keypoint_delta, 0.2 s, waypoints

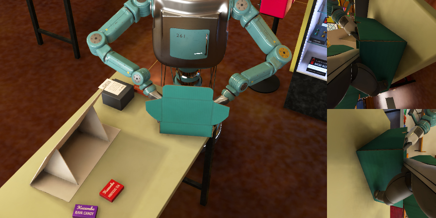R -17 1359 1284, -6 77 -64, 99 -1 -11, 11, tips 13 35 123, 22 60 125, 3 62 125. L 213 1359 1258, -6 76 -65, 100 0 -8, 7, tips 13 -38 121, 21 -59 124, 3 -62 125. Base. Camera 1385, 0 71 71, 100 1 0

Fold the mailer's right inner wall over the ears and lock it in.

R500506501493497498502498497t501497501i499502501m500500500 L501505500492498499507499497t501496499i499502499m500501500 B500500500
